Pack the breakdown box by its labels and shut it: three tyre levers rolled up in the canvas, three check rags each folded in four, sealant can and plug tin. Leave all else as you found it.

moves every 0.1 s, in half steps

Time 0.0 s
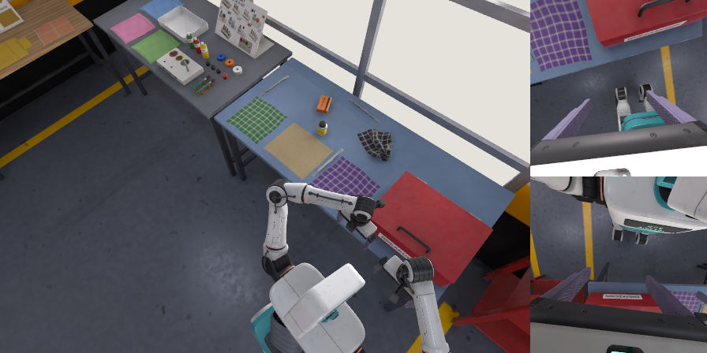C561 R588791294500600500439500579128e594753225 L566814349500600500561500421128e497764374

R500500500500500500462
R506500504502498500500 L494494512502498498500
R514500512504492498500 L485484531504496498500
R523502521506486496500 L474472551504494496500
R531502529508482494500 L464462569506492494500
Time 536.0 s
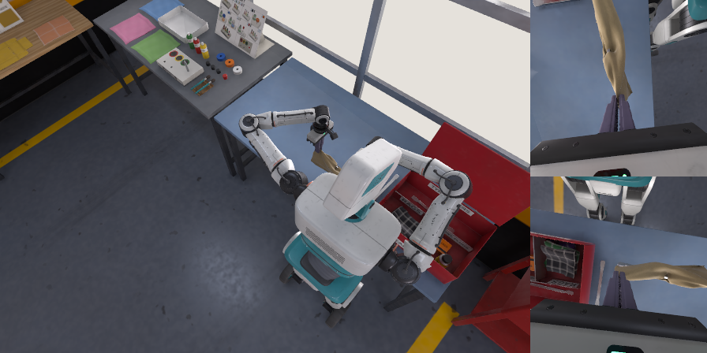C561 R590825416500600500430500571003e637737361 L543828461501600500429501430005e468766454

hold
hold
hold
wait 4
R502510498 L502506502
R504520500 L504516504
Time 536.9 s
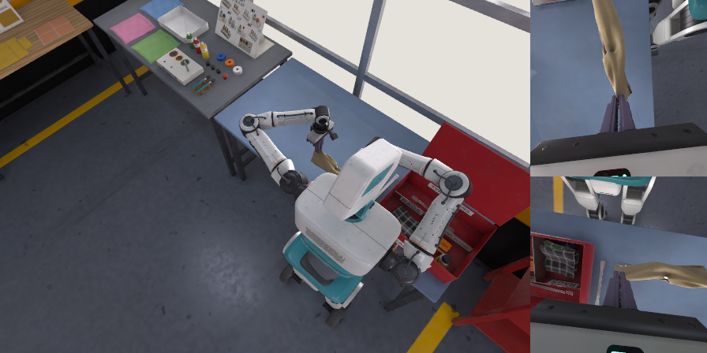C561 R590827416500600500430500571003e637738362 L544830461501600500429501430005e468766454

R504530502 L508528508
R506538504 L510534510
R506540506 L512536510500500502500
R508540508498502502500 L512534510498500502500
R510540510 L514534512
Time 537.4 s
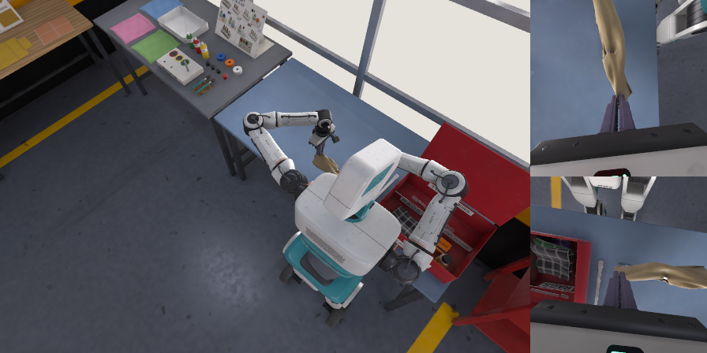C561 R591836418499600499431500572003e638743364 L546839463499600499429499430005e471766456

R512538512498500502500e498522512 L515534516498500502500
R514536512496500502500 L515532516e528488513
R514536514496500502500 L515532516498500502500e528492513
R514536514498500502500 L515530516498500502500e528498513
R512534514498500502500 L515532516496500502500e528500513
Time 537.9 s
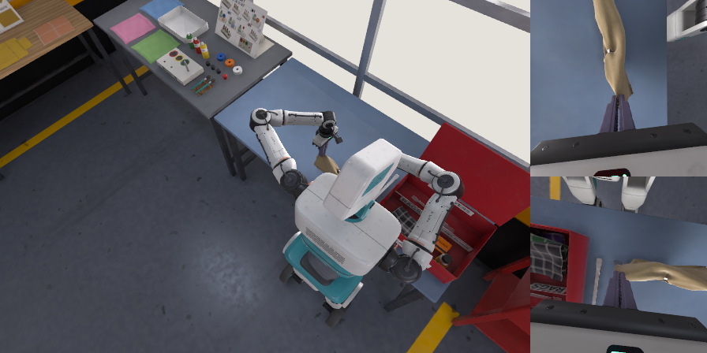C561 R595845421497600497430500572002e638750367 L550848467497600497429496430005e479765460

R515532516496500502500 L515532516e526500511
R517532517498500502500 L517530517498500502500
R517532517498500502500 L515530520
R517532517498500502500 L515528520498500502500
R517532517 L517528519
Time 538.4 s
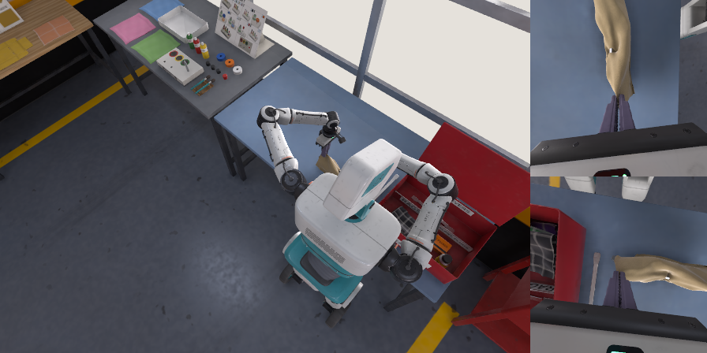C561 R599855427494600494430500572002e638759370 L554857472495600494429492430005e487766463

R517530519500500502500 L517528517498500502500
R517528519498500502500 L517528519
R517530519 L517528521
R517530521 L517528521
R519528523 L519526521
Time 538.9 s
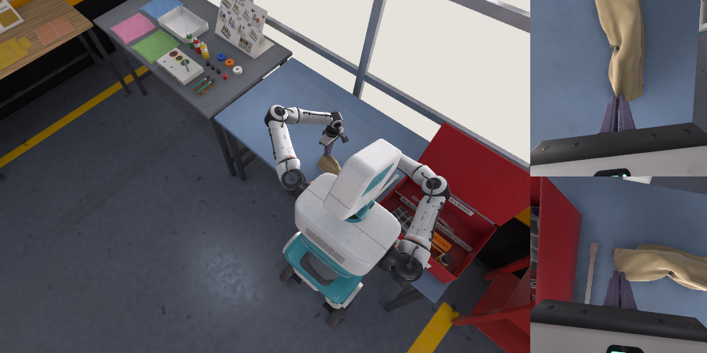C561 R604864432493599492430500572002e636768373 L559865478494600494429491430005e495768466

R521528523 L519524523
R519526523502500498500 L519526523
R519524523 L519524521502500498500
R517520521504500498500 L517520519
R515516518 L513514518504500498500
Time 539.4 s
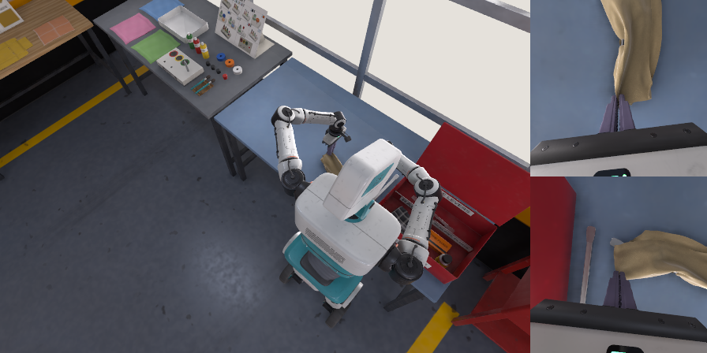C561 R609870438494600494430500572002e633775375 L564871483495600494429492430005e503771467

R510512512502500498500 L508510514e514498502
R506506506 L504506506
L502502502
hold
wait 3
L498498500
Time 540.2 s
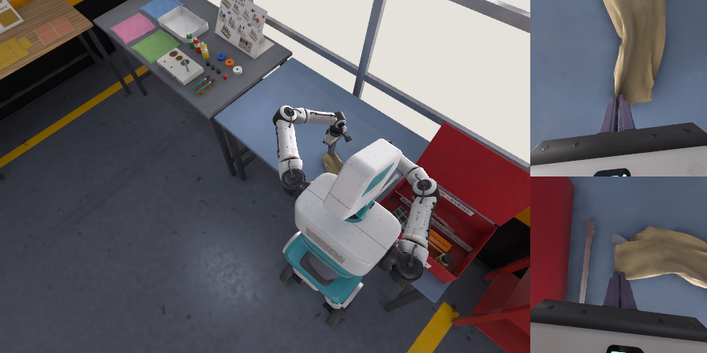C561 R610871439495600495430500572002e632777376 L565873485495600496429494430005e504771467

hold
L498498500
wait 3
R500500500500500500518
hold
hold
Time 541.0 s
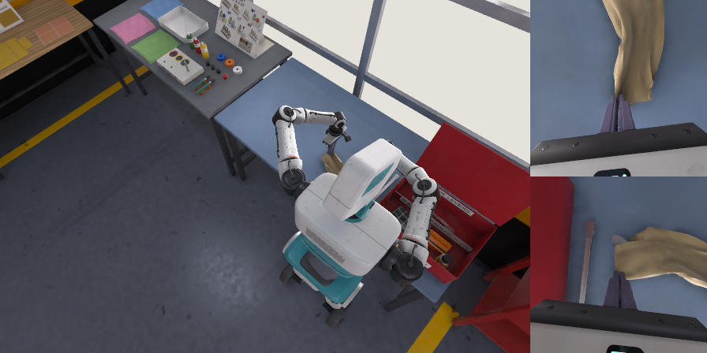C561 R610871439495600495430500572002e632777375 L565872485495600496429494430005e504771467

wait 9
R498500500
hold
hold
hold
R500490498
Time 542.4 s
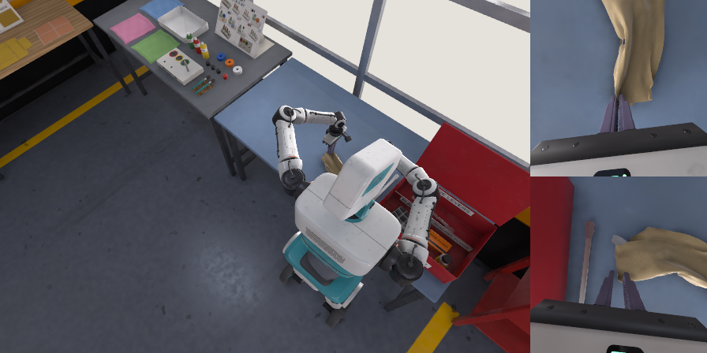C561 R610871439495600495430500572020e632777376 L565872485495600496429494430005e504771467

R502476496
R502464494502502498500
R500458488502506498500
R489466478502512498500
R479480469504520496500e514452488
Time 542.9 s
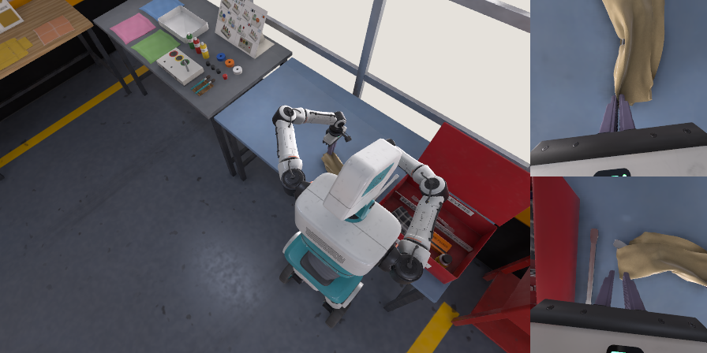C561 R609863436496600497434500575020e636768373 L565872485495600496429493430005e504771467

R473490463504524494500
R475492463502524494500
R479492471502518496500
R487494480502512498500
R494498490500506500500
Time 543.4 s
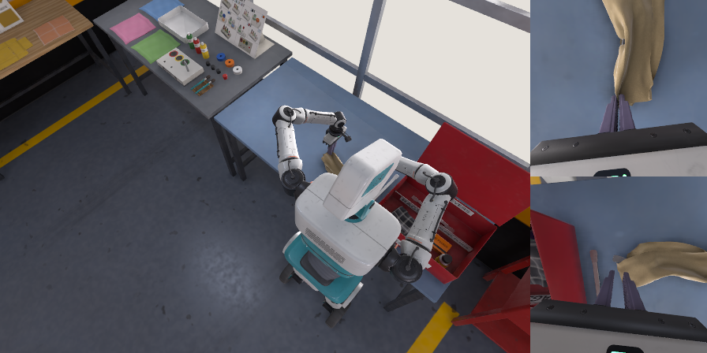C561 R603860428500600500449500586020e637758371 L565872485495600496429494430005e504771467

hold
hold
R490512490500506500480
R481524481500512500500
R479528479500514500500
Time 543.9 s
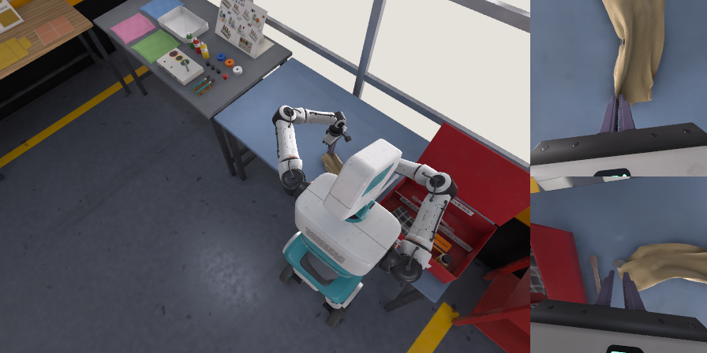C561 R601863426500600500453500588020e637758371 L565872485495600496429494430005e504771467

R481526481500512500500e500510502
R490516488500508500500e504510500
hold
hold
hold
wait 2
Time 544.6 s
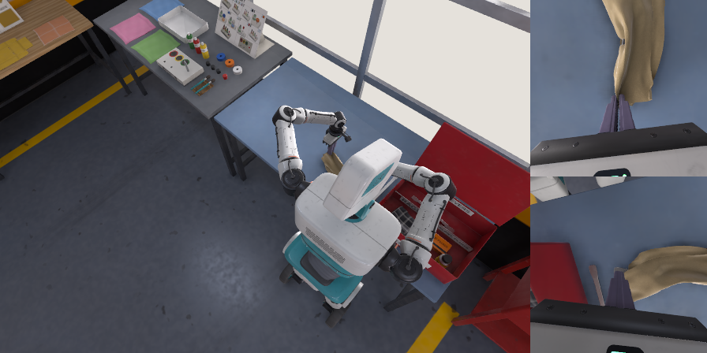C561 R598866423500600500459500591000e637760371 L565872485495600496429494430005e504771467

R500504498
R498510496
R498514494
R498518494
R498518494
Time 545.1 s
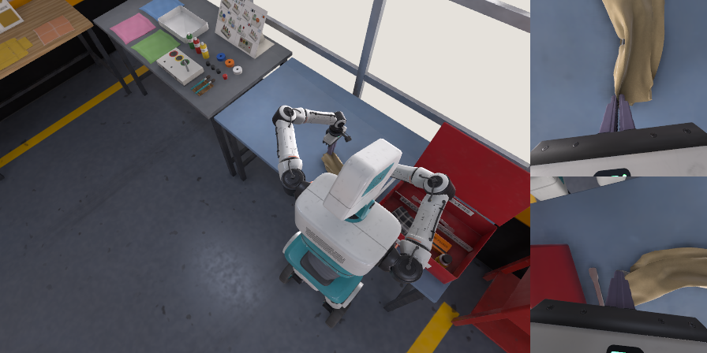C561 R598870422500600500459500591000e637762372 L565872485495600496429494430005e504771467

R498518494e506520500
R500520496e510526498
R500520498e506524500
R500518500e502520502
R500518500e500516502
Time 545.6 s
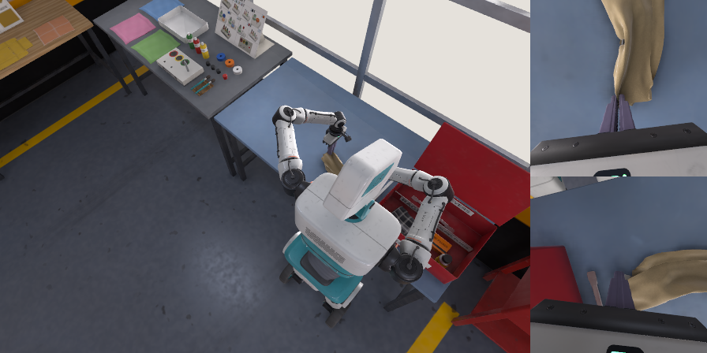C561 R598874421500600500459500591000e638767372 L565872485495600496429494430005e504771467

R500520500e498512502
R500524500
hold
hold
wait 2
L498502508500502498500
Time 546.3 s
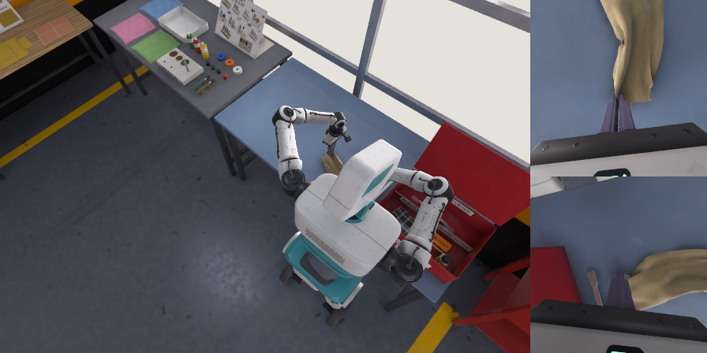C561 R598874421500600501459499591000e638767372 L565872484495600496429494430005e504771467

L496502512500504498500
L493504516500506498500
L491504522502508500500
L489504524504508500500
L487504524504508498500
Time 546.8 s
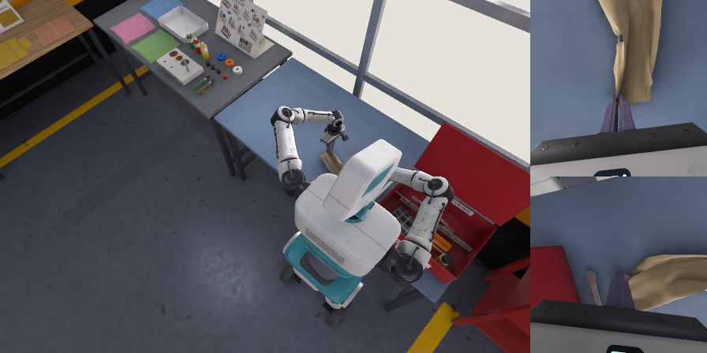C561 R598874422500600501459499591000e638767372 L563872487497600497424496435005e502772467

L485504527504506498500
L485502529504506500500
L485502531504508500500
L485504531504508500500
L483504531504506500500
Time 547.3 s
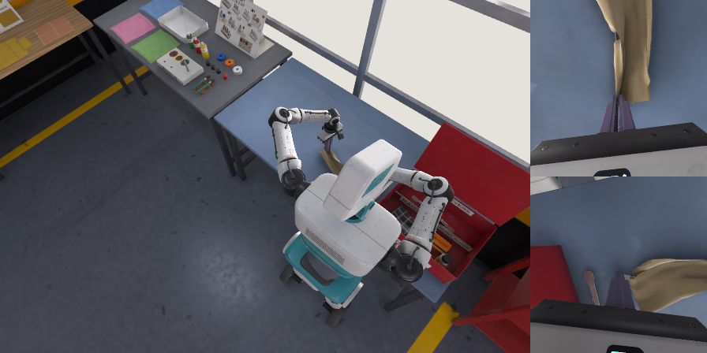C561 R597874423500600502459498591000e638767372 L561873492500600498420499441005e499773466

L485502531506504500500
R506524488 L487502528506504500500
L489502524
hold
hold
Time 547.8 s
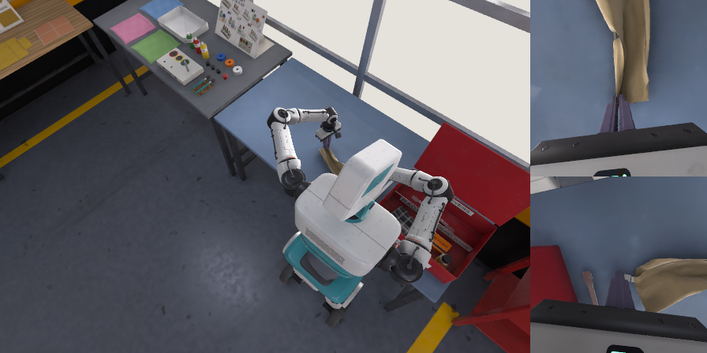C561 R597874423499600503459497591000e638767372 L560873494502600498417500444005e498773466

hold
L487500524
L485500529
L485502525
hold
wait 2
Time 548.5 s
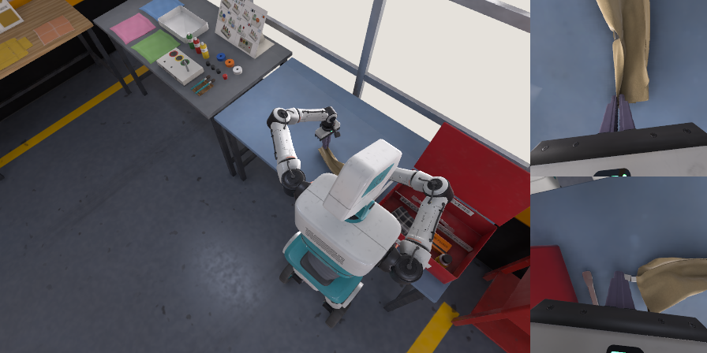C561 R597874423499600503459497591000e638767372 L559873495502600498417500444005e498773466

hold
L487500526
L487500524504500502500
L487502522
hold
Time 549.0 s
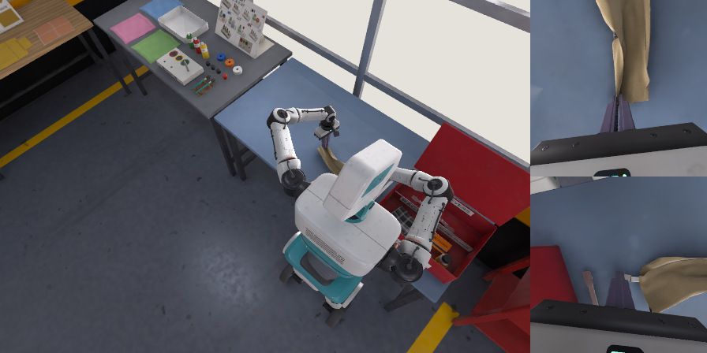C561 R597874423499600503459497591000e638767372 L559873497502600498417500444005e498774466

hold
L487500524
L485500529
hold
hold
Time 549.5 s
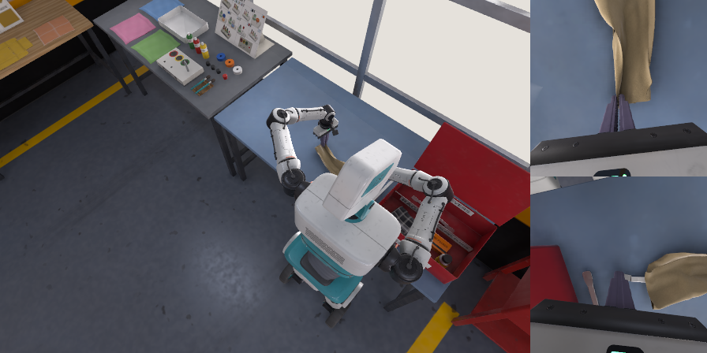C561 R597874423499600503459497591000e638767372 L557873499501600499417501444005e497774466

hold
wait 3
L493502516
L491502520
hold
L491500516
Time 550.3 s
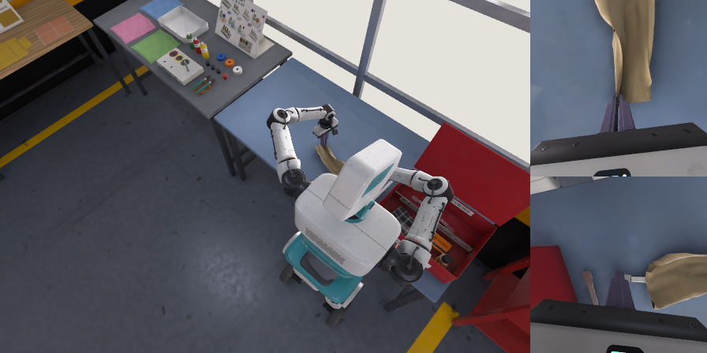C561 R597874423499600503459497591000e638767372 L557873500501600499417500444005e498774466

hold
hold
hold
L502502502
hold
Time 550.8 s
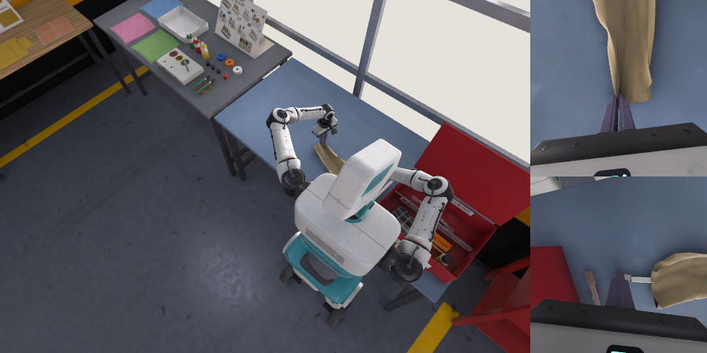C561 R597874422500600502459498591000e638767372 L556873502501600501418501443005e497774466

hold
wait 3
L500500504
L490500514
L481498525
L469496539e492498498
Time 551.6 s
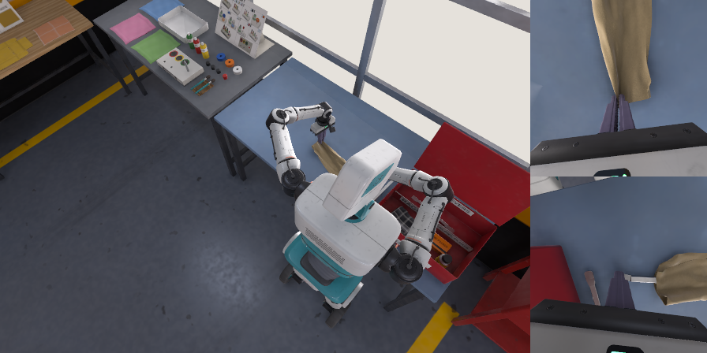C561 R597874422500600502459498591000e638767372 L553872505501600500418501443005e497774466

L462492549e494498496
L458488549502498500500e488500498
L458482547502496498500e484496497
L455474546502496496500
L455470540504494496500
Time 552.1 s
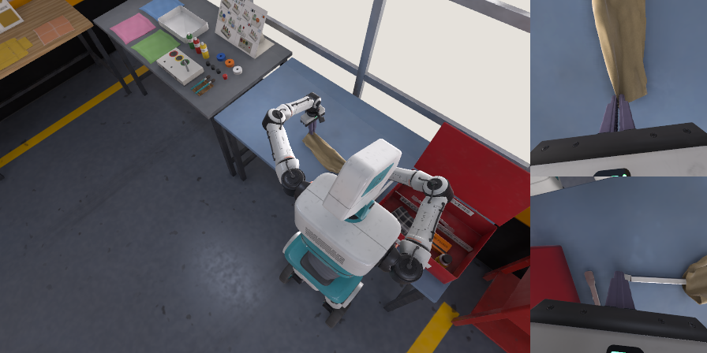C561 R597874422500600502459498591000e638767372 L541867518503600501419503441005e493773465

L459462531504492498500
L465454525504492498500
L474446513502492498500
L484440503502492498500
L494438492500494500500
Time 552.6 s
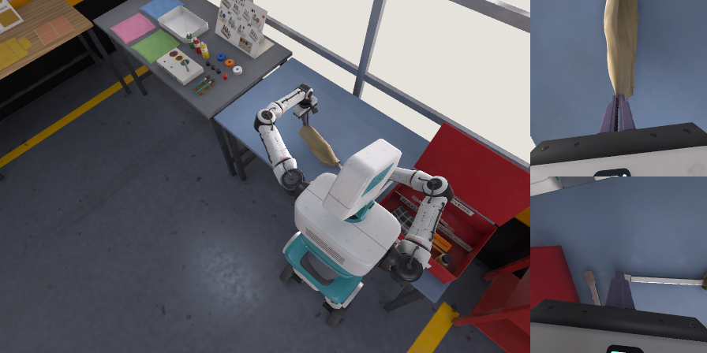C561 R597874422500600502459498591000e638767372 L533854522505600505424507436005e483770462

L501438484498496502500
L505438480498496502500e488476492
L505438480498494502500
L507438480496494502500
L507440480496496502500
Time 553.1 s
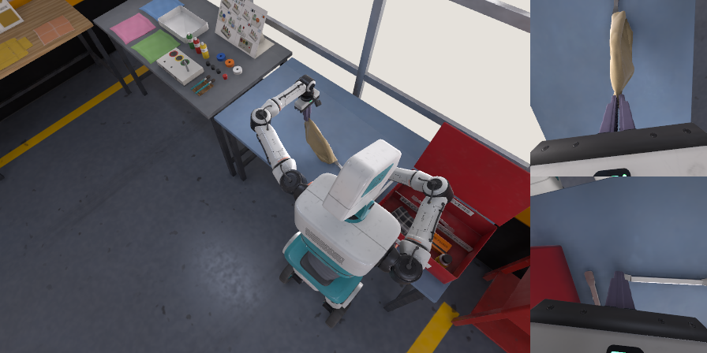C561 R597874422500600502459498591000e638767372 L534837516504600504427506432005e479765460

L511442476498496502500
L513444472
L517448465498498502500
L521452461
L527456457496498500500
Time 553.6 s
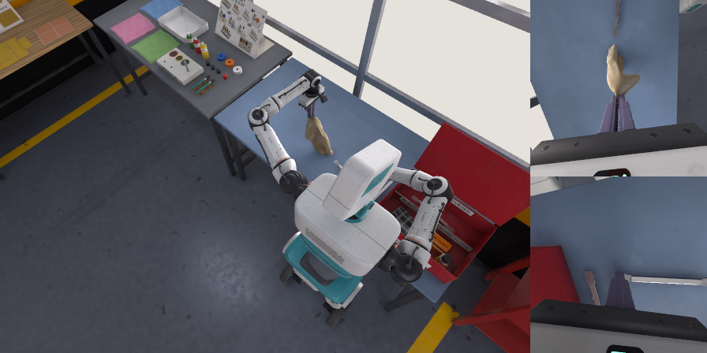C561 R597874422500600502459499591000e638767372 L538820506503600503429504430005e478762459

L529460455
L529462455498500502500
L529462455e508480500
L529462455e510476500
L526462453496500500500
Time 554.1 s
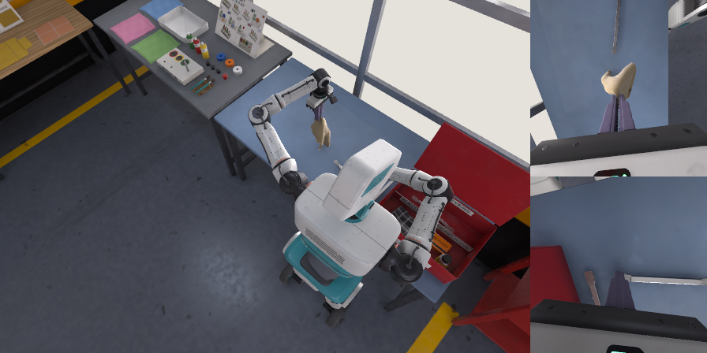C561 R597874422500600502459499591000e638767372 L545810495502600503429503430005e479757458

L528462453
L529462455
L529462455498500502500
L529462455
L527466459
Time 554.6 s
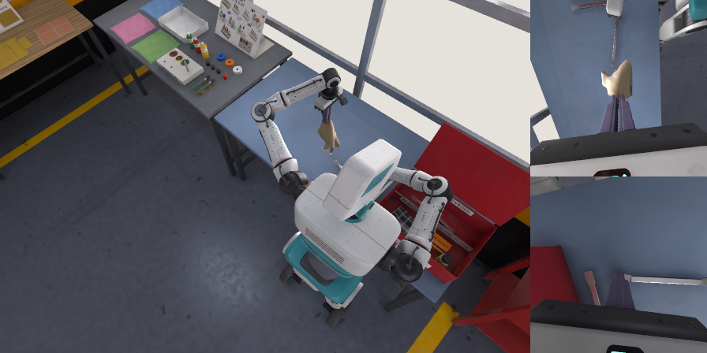C561 R597874422500600502459499591000e638767372 L553798480501600502429502430005e483752459

L523470465
L519476471498500500500
L515482479
L508492490
L504498498498500500500e504490498
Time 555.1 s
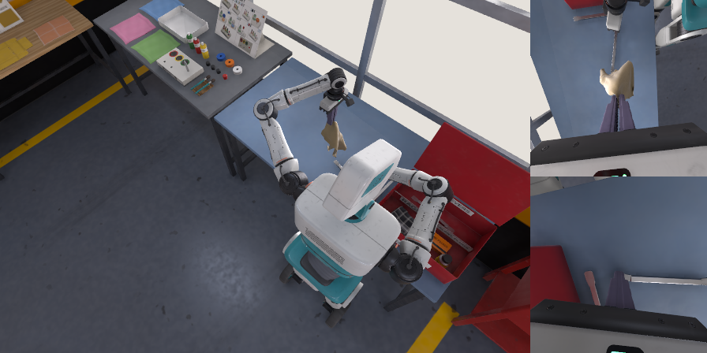C561 R597874422500600502459499591000e638767372 L556793474501600501428501430005e486749459

hold
hold
hold
hold
hold
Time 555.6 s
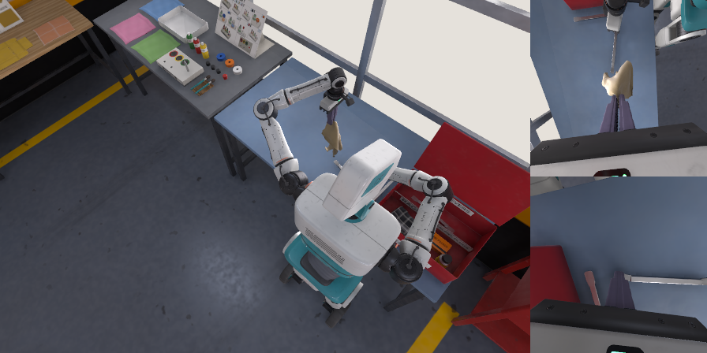C561 R597874422500600502459499591000e638767372 L556793474501600500428501430005e486748458

R504518490
R504514490
R504512490
hold
hold
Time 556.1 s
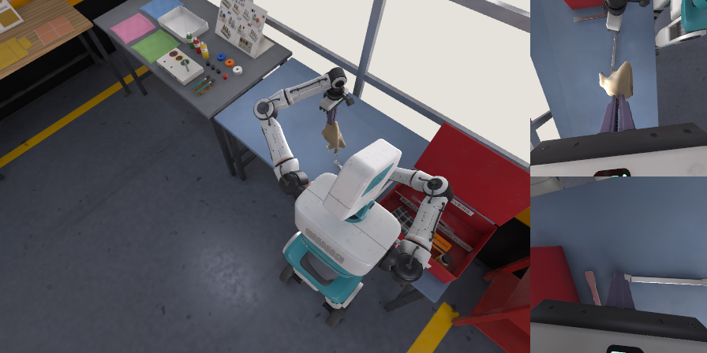C561 R597874422500600501459499591000e638767372 L556793474501600500428501430005e486748458

hold
hold
hold
hold
hold
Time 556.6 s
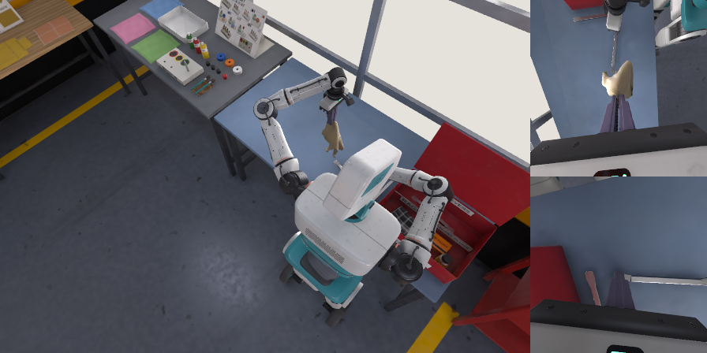C561 R597874422500600501459499591000e638767372 L556793474501600500428501430005e486748458

hold
hold
hold
hold
hold
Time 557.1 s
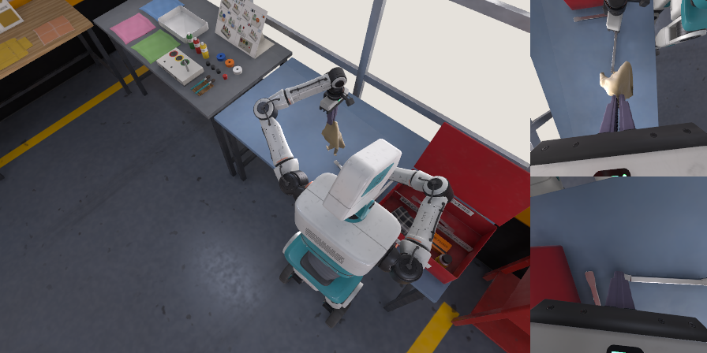C561 R597874422500600501459499591000e638767372 L556793474501600500428501430005e486748458

hold
hold
hold
hold
hold
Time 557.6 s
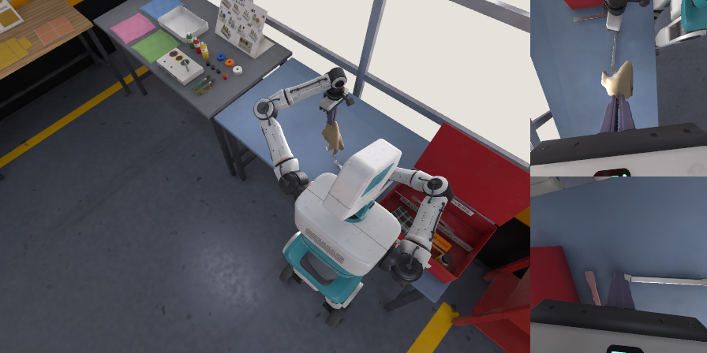C561 R597874422500600501459499591000e638767372 L556793474501600500428501430005e486748458

hold
hold
hold
hold
hold
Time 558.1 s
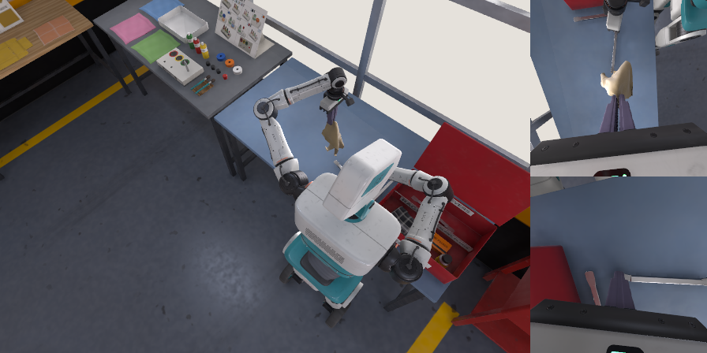C561 R597874422500600501459499591000e638767372 L556793474501600500428501430005e486748458

hold
hold
hold
hold
hold
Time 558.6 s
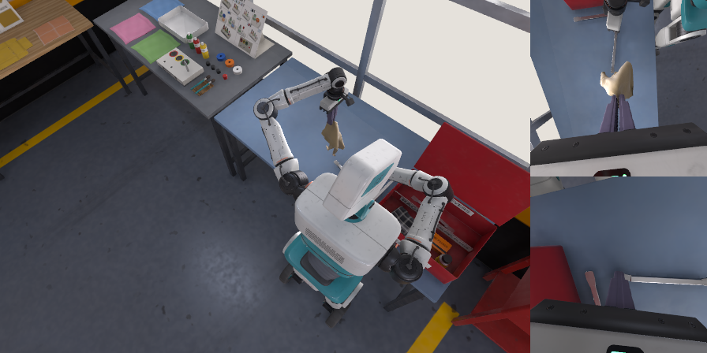C561 R597874422500600501459499591000e638767372 L556793474501600500428501430005e486748458

hold
hold
hold
hold
hold
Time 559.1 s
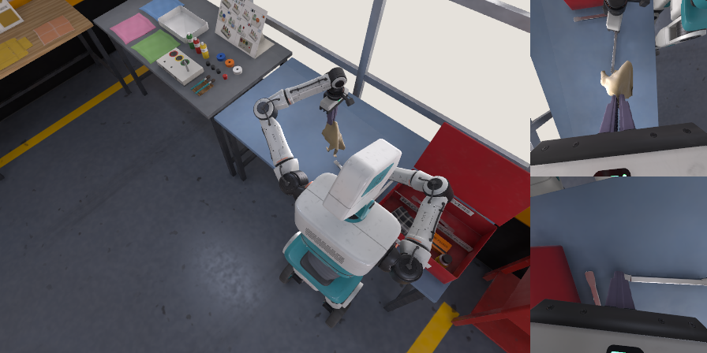C561 R597874422500600501459499591000e638767372 L556793474501600500428501430005e486748458

hold
hold
hold
hold
hold
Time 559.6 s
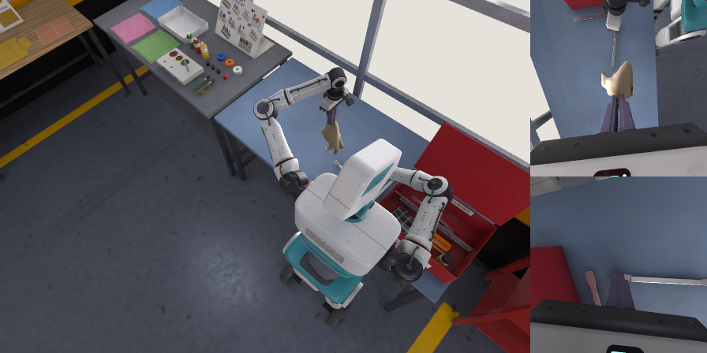C561 R597874422500600501459499591000e638767372 L556793474501600500428501430005e486748458

hold
hold
hold
hold
hold
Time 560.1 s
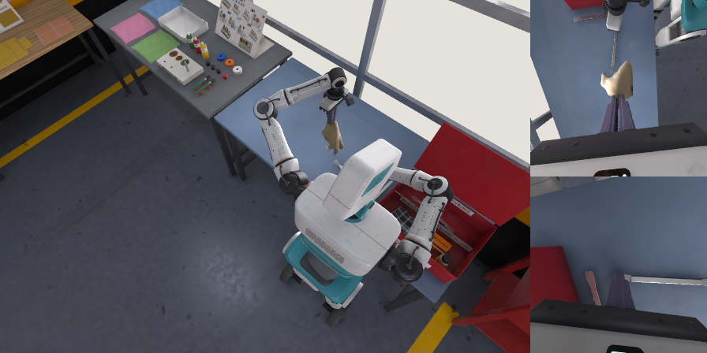C561 R597874422500600501459499591000e638767372 L556793474501600500428501430005e486748458

hold
hold
hold
hold
hold
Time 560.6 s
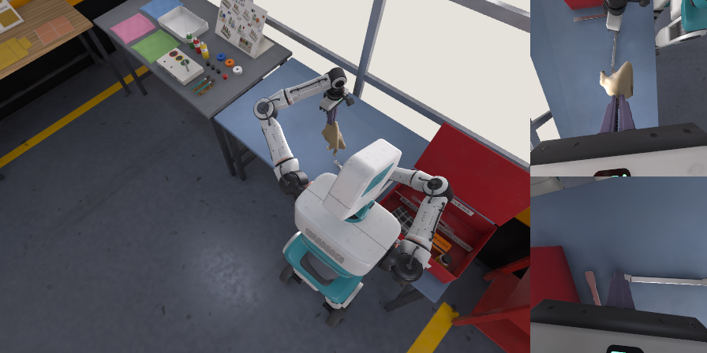C561 R597874422500600501459499591000e638767372 L556793474501600500428501430005e486748458

hold
hold
hold
hold
hold
hold
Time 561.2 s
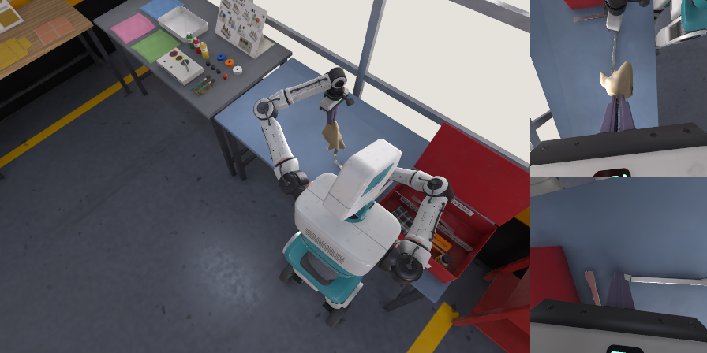C561 R597874422500600501459499591000e638767372 L556793474501600500428501430005e486748458

hold
hold
hold
hold
hold
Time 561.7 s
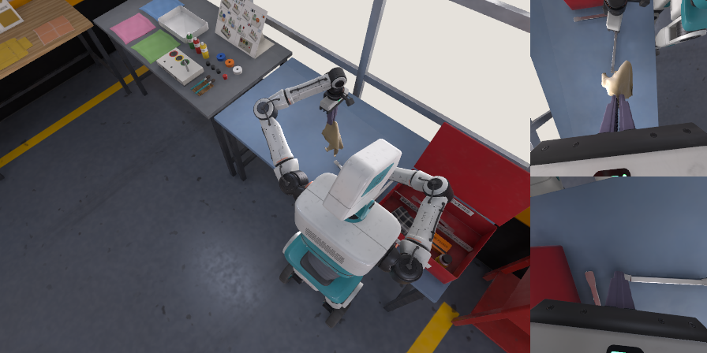C561 R597874422500600501459499591000e638767372 L556793474501600500428501430005e486748458

hold
R498512486498498500500
R493512478498496500500
R485512472498494500500
R479512469498492500500
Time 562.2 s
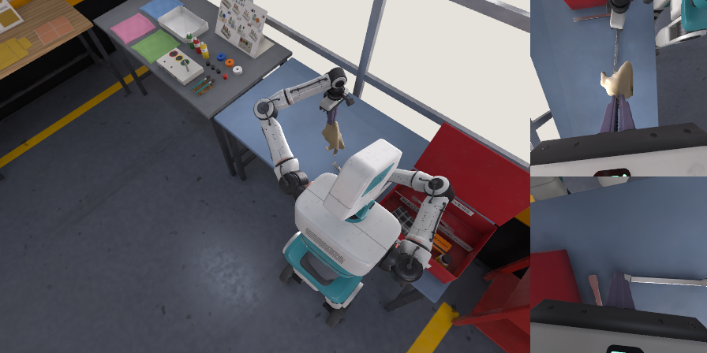C561 R596874419500600501457499590000e638766371 L557793474501600500428501430005e486748458

R475512465498492500500
R475512465498492500500
R475512465498490500500
R477512467498490500500
R477514467498492500500e498508502
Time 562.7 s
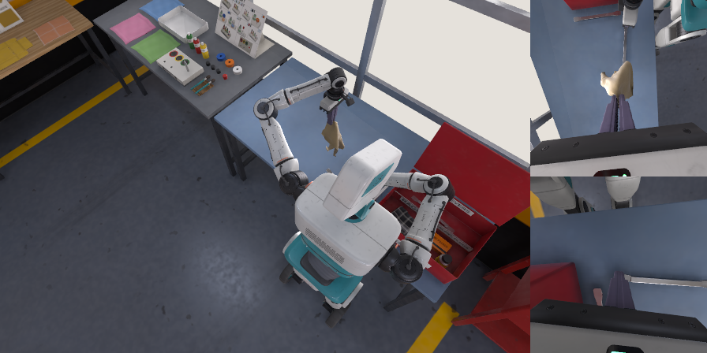C561 R589874411501600502449499586000e637764372 L556793474501600500428501430005e486748458

R477514465496492502500e506524500
R477514465496492502500e506522500
R477512467498492500500
R475514465498492500500
R477514467498492500500
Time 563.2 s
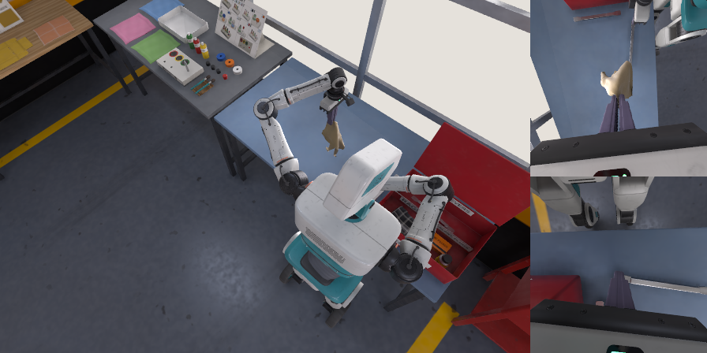C561 R583874403501600501444500583000e637765372 L556793474501600500428501430005e486748458

R477514465498492500500
R477514465498492500500
R479514467498492502500e500520502
R481514471498492502500e506530500
R485514474498494500500e500524502
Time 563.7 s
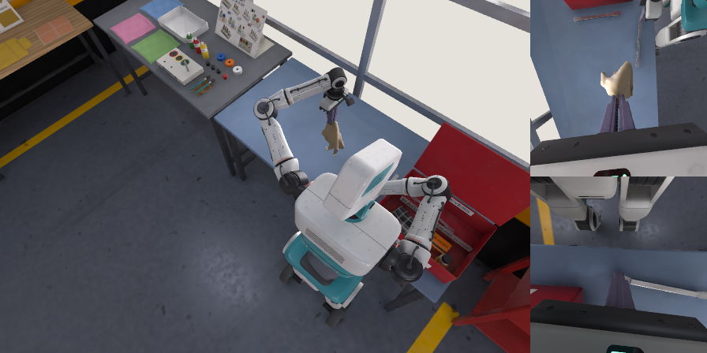C561 R578874396500600501438499578000e637767372 L556793474501600500428501430005e486748458

R491514482498496500500
R491514484
hold
hold
hold
